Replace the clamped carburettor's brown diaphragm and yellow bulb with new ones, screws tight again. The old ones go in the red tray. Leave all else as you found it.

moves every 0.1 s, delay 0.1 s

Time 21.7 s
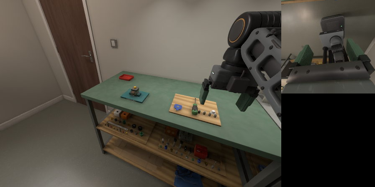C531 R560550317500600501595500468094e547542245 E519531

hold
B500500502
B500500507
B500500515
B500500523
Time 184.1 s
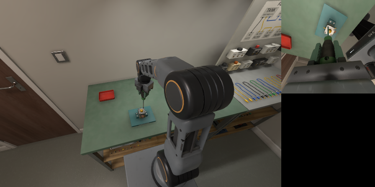C547 R504622363500600500568500426032e525539288 E485547

R500500501500559500500
R500500501501559500500
R500500501500559500500
R500500501500560500500
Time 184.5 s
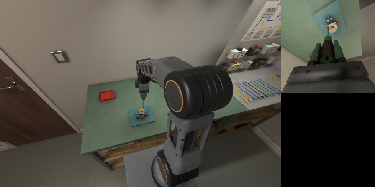C547 R504622363500600500485500401032e525539288 E485547

R501500501500560499500
R501500500500555499500
R500502500500534500500
R500505500500513500500
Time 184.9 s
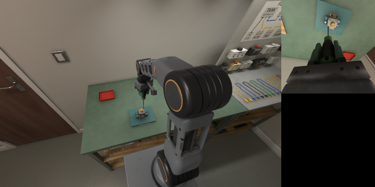C547 R504622363500600500418500443032e525539289 E485547

hold
hold
hold
R500503499500475500500
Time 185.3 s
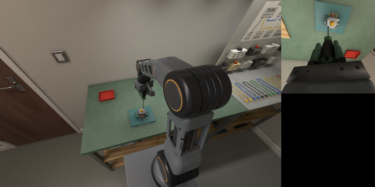C547 R504622364500600500415500448032e525539289 E485547

R500503499500450500500
R500503499499440500500
R500503499499440500500
R500503499499440500500
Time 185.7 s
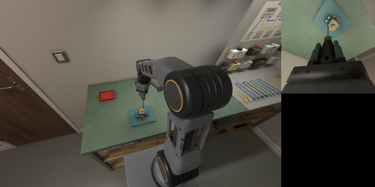C547 R504622363500600500467500406032e525539289 E485547

R500503499500439500500
R500503499500439500500
R501503499500439500500
R501503499500439500500
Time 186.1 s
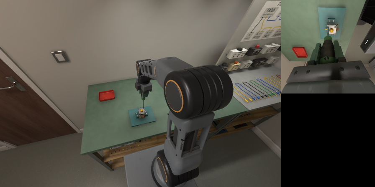C547 R504622363500600500552501415032e525539289 E485547

R501503500499439500500
R501503500499440499500
R501503500500440500500
R501503500500439500500
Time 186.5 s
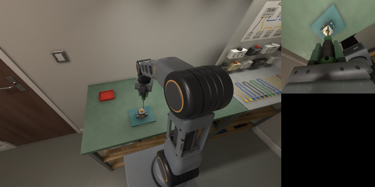C547 R504622363500600500599500487032e525539288 E485547

R501503500500439500500
R501503501500439500500
R501503501500439500500
R500503501500440500500
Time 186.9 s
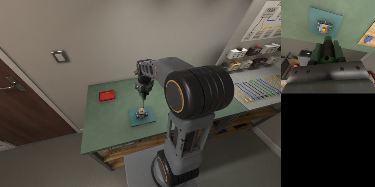C547 R504622363499600500572500569032e525539288 E485547

R500503501500440500500
R500503501500439500500
R500503501500439500500
R500503501500439500500
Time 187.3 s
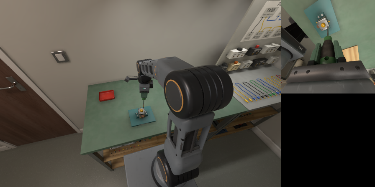C547 R505622363500600500492500600032e525539289 E485547

R500502501500443500500
R500500500500464500500
R500498500500491500500
R500497500500522500500
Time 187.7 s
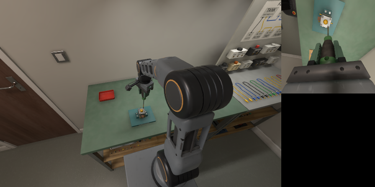C547 R505622363500600500434500576032e525539289 E485547

R500498500500546500500
R500499499500557500500
R500500499500559500500
R500500499500559500500
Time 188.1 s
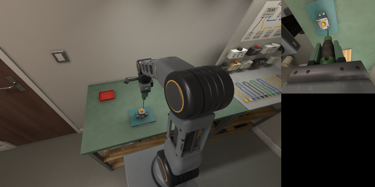C547 R504622363500600500496500600032e525539288 E485547

R500500499500559500500
R500499499500559500500
R500499499500560500500
R499500500499560500500
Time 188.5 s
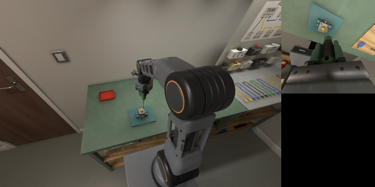C547 R504621363500600500575500566032e525539288 E485547

R499500500499559500500
R499500500500559499500
R499500500500560499500
R499500500500560500500
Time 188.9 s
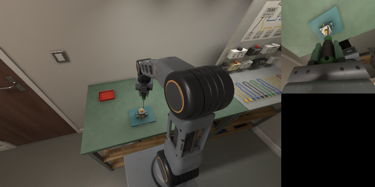C547 R504622363500600500599500484032e525539288 E485547

R499500500500559500500
R500499500501559500500
R500499501501559499500
R500500501500560500500
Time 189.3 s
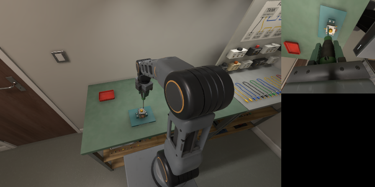C547 R504621363500600500550500413032e525539288 E485547

R499500501500560500500
R500500501500559500500
R500500501500559500500
R501500501500560500500
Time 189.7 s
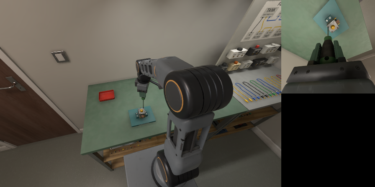C547 R504622363500600500464500407032e525539289 E485547

R501500501500556499500
R500502500500535499500
R500505500
hold
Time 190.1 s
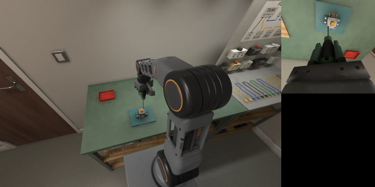C547 R504622364500600500415500447032e525539289 E485547

hold
hold
R500504499500475500500
R499504499500451500500
R499503499499441500500
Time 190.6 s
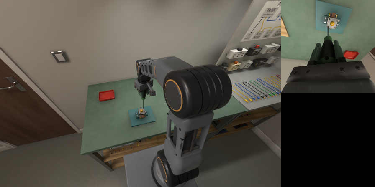C547 R504622364500600500423500436032e525539289 E485547

R500503499499440500500
R500503499499439500500
R500503499500439500500
R501503499499440500500
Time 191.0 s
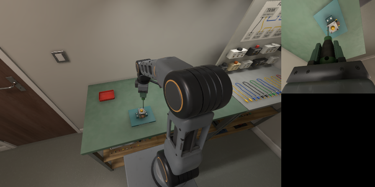C547 R503622363500600500500500400032e525539289 E485547

R501503499499440500500
R501503499500439500500
R501503499500439500500
R501503500499440500500
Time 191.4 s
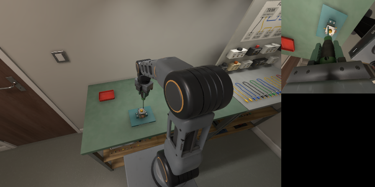C547 R504622363500600500577500437032e525539288 E485547

R501503500499440500500
R501503500500439500500
R501503500500439500500
R501503501500440500500
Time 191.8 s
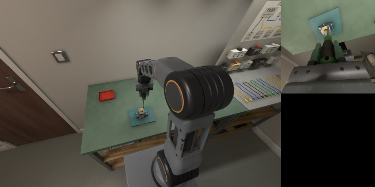C547 R504622363500600500598500520032e525539288 E485547

R501503501499440500500
R500503501500439500500
R500503501500439500500
R500503501500440500500
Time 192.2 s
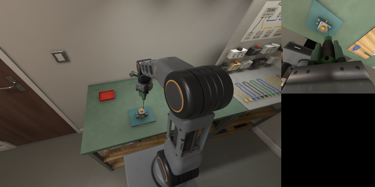C547 R504622363500600500546500589032e525539289 E485547

R500503501500440500500
R500503501500439501500
R500502501500443501500
R499500500500464500500
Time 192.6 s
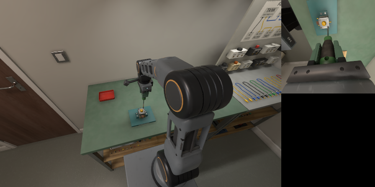C547 R504622363500600500460500592032e525539289 E485547

R499498500500491500500
R500497499500522500500
R501498499500546500500
R501499499500557500500
